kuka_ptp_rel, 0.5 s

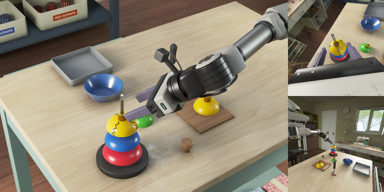R joints 23 103 -82 138 -125 70 79, 569 362 191, 52 57 -63, 74 -67 0, 65. Torso joints 663. Base. Camera -221 695 883, 72 -32 -61, -39 -92 2

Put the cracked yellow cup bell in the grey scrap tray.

PTP_REL {A1 -0.58, A2 -0.45, A3 -1.03, A4 -0.56, A5 -1.12, A6 -0.36, A7 -0.05}
